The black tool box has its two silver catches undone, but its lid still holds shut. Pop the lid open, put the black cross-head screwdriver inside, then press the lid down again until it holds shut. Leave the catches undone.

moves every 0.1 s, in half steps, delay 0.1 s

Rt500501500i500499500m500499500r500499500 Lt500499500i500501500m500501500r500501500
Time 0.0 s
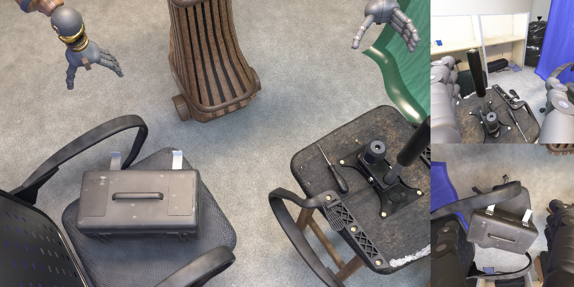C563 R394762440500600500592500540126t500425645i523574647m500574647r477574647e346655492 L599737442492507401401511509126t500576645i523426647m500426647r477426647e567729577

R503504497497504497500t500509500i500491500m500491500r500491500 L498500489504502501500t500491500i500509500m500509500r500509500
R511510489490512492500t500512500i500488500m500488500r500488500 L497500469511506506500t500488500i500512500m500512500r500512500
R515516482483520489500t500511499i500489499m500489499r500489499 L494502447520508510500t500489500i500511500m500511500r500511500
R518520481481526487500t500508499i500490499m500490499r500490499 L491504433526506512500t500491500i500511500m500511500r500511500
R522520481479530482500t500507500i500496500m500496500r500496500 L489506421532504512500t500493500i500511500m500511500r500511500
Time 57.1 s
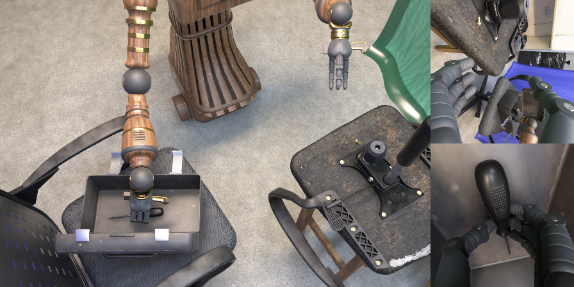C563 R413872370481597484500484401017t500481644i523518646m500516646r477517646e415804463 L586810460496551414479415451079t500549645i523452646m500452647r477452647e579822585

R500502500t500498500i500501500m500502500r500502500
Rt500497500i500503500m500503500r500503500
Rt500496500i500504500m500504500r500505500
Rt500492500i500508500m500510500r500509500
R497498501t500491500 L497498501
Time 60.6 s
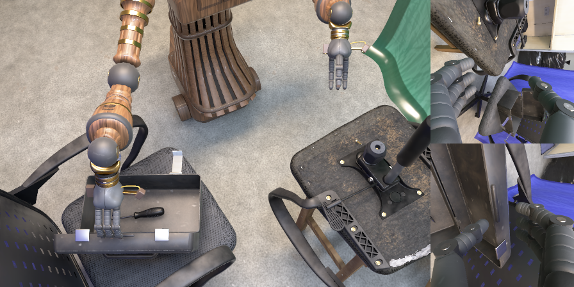C563 R414788333496582443499443418039t500470645i523528647m500528647r477528646e413773445 L585810460496551414479415451079t500549645i523452646m500452647r477452647e579822585

hold
R499510491t500491500i500509500m500509500r500508500
R498522482t500483500i500517500m500517500r500517500
R502532473t500484500i500516500m500516500r500516500
R502540467
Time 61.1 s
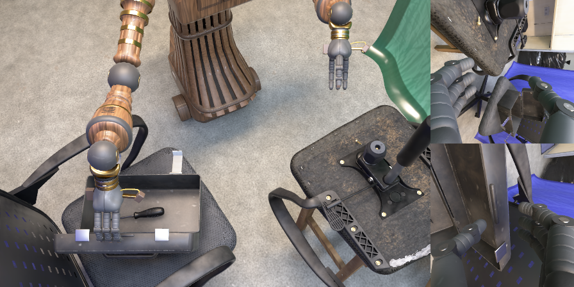C563 R413791331496582443499443418053t500464645i523535647m500535647r477535647e414772445 L585810460496551414479415451079t500549645i523452646m500452647r477452647e579822584

R500544470t500494500
R498546476
R498546482
R499544491i500501500
R501540496
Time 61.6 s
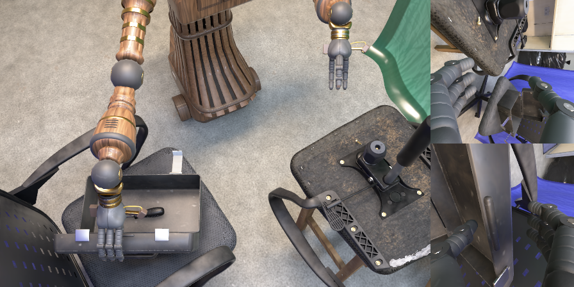C563 R413801324496582443499443418073t500453645i523545647m500545647r477545646e418765442 L585810460496551414479415451079t500549645i523452646m500452647r477452647e579822585

R500536500
R499524508
R499512519
R500498530
R498488544
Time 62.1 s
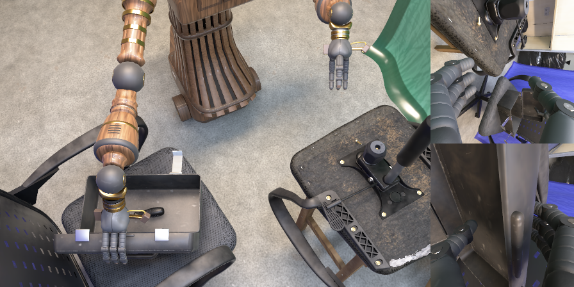C563 R413811325495582443499443418074t500453645i523545647m500545647r477545646e417771444 L586811459496551414479415451079t500549645i523452646m500452647r477452647e579822585

R500484551
R503486555500500500500
R506488558 L500500500
R504488563498500499500
R502492569
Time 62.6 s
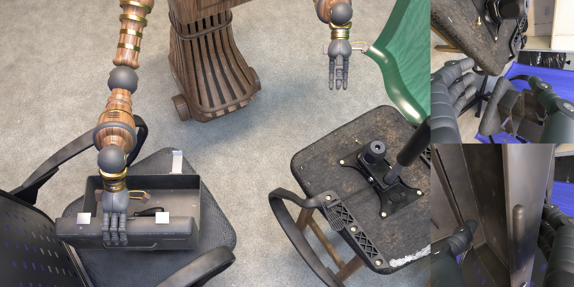C563 R413807339495582443499442418075t500453645i523546647m500546646r477547646e408788453 L585811460496551414479415451079t500549645i523452646m500452647r477452647e579822585

R502496573498500499500r500498501
R504502576494500500500i500498500
R504506576491500501500i500499500
R504512576489500500500r500498500 L500498500
R506518575487500500500r500499500
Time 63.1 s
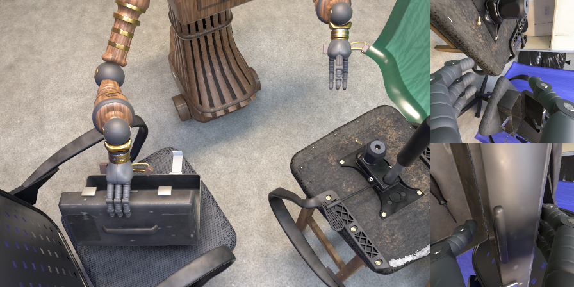C563 R414807358495578438499438422075t500453645i523545647m500546647r477545647e392799467 L585810460496551414479415451079t500549645i523452646m500452647r477452647e579822585

R509526572487500501500r500500499
R508534569487500501500
R508538565489500500500
R508542563492500499500r500501500
R506546558492500499500t500501500
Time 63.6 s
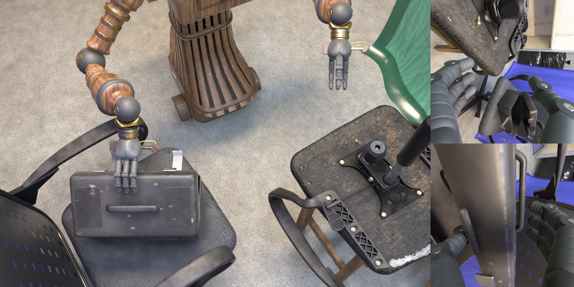C563 R416815378494570429499429430076t500452645i523545647m500546647r477545646e373801486 L585810459496551414479415451079t500549645i523452646m500452647r477452647e579822584

R506552553491500501500
R505556543493500502500
R504556534496502500500t500502500
R501550526 L500500500
R500544523498500499500
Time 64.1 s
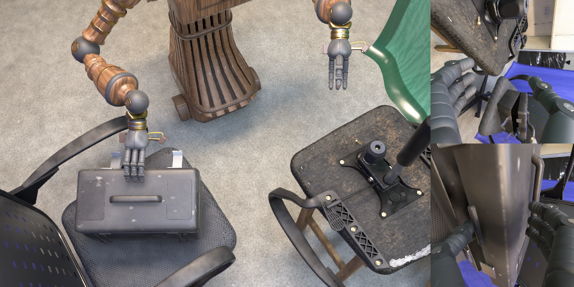C563 R417829391494565424499424435076t500451645i523545647m500546647r477545647e367805500 L585810460496551414479415451079t500549645i523452646m500452647r477452647e579823584

R500532522t500503500
R503526520
R502520518 L500500500
R501520513t500501500 L502500501
R501522509t500499500
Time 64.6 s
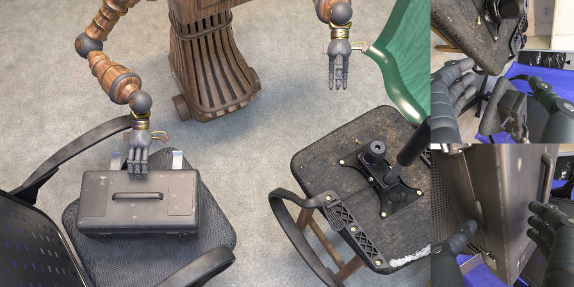C563 R418838396494564423499423436074t500453645i523545647m500546647r477545647e368808508 L585810460496551414479415451079t500549645i523452646m500452647r477452647e579823584

R500524504
R500520500
R498520499 L498500499
R498518499i500495500
Rm500495501r500496501
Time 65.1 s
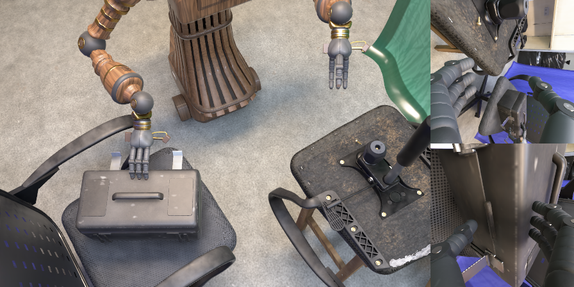C563 R418842397494563422499422437078t500453645i523550646m500549646r477549646e369810511 L585810460496550414479415451079t500549645i523452646m500452647r477452647e579822585

Ri500492501m500493501r500495501
Ri500491501r500494501
R494512500i500490501m500491501r500493501
R496496500504502500500i500488500r500492500
R499478502503502499500i500487500m500490500r500491500
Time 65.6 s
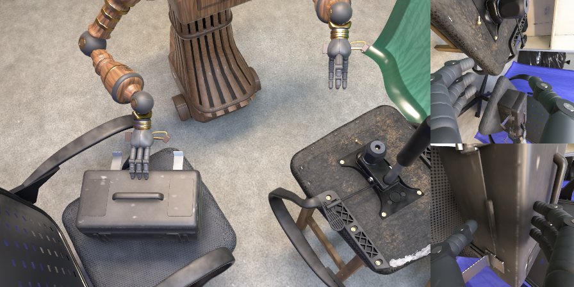C563 R418842398494562422500422438079t500453645i523551646m500550646r477549647e370811511 L585810460496550414479415451079t500549645i523452646m500452647r477452647e579822585

R499458504i500489500m500491500
R500442506504500501500i500496500m500497500r500499500
R499428508i500504500m500503500r500503500
R499420508i500506500m500505500r500504500
R498418510
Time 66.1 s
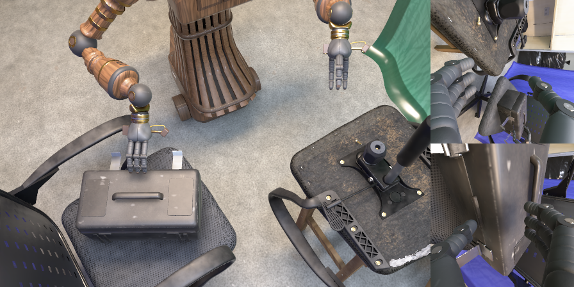C563 R418830399493564423499423436071t500452645i523540646m500541647r477542647e362801505 L585810460496551414479415451079t500549645i523452646m500452647r477452647e579822585

R498422512i500503500
R499434508
R500452506
R499474502
hold
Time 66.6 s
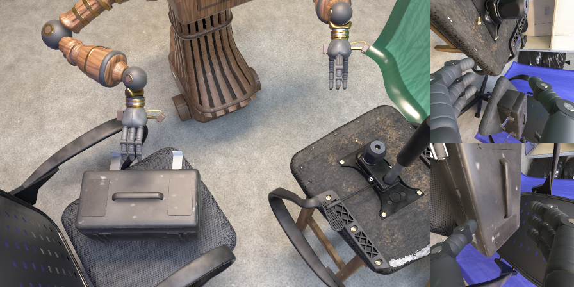C563 R418812401493564423499423436075t500453645i523545647m500545647r477545647e351776494 L585810460496551414479415451079t500549645i523452646m500452647r477452647e579822585

R500498500
L500498500
hold
L499500497
hold
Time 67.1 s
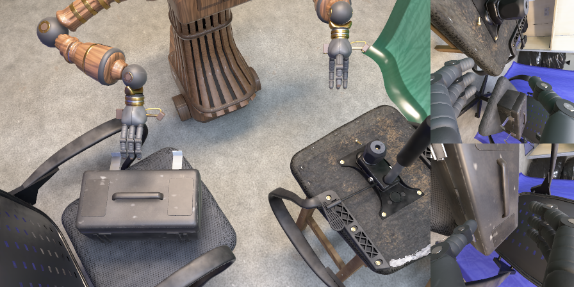C563 R418810401494564423499423436075t500453645i523545647m500545647r477545647e350773493 L586810460496551414479415451079t500549645i523452646m500452647r477452647e579822585

R499500502
hold
hold
hold
hold
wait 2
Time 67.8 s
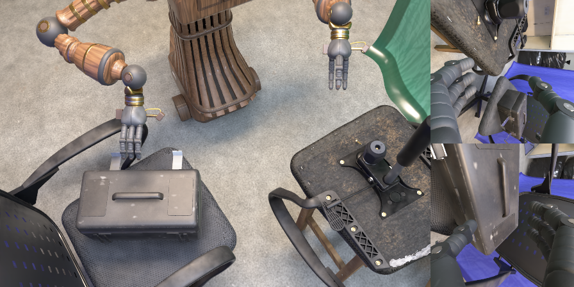C563 R417810401493564423499423436075t500453645i523545647m500545647r477545647e350772493 L585810459496551414479415451079t500549645i523452646m500452647r477452647e579823584

R503500499
hold
R499498502
hold
L500498500
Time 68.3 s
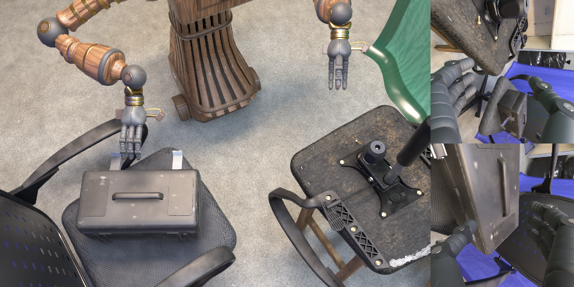C563 R417810402493564423499423436075t500453645i523545647m500545647r477545647e350773494 L585810460496551414479415451079t500549645i523452646m500452647r477452647e579822585

R503502497 L503502499
R501500496 L503502499
hold
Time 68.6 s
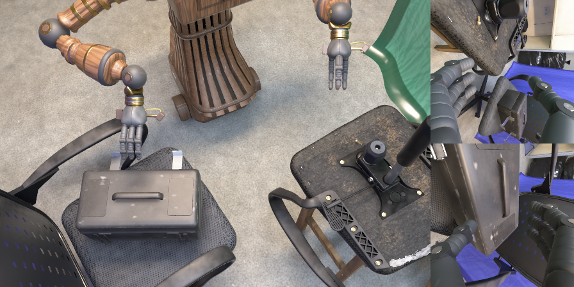C563 R417810401493564423499423436075t500453645i523545647m500545647r477545647e350775494 L585811460496551414479415451079t500549645i523452646m500452647r477452647e579822585

hold
R499500502 L500498500
hold
L499498502
R497498503 L497498501
done
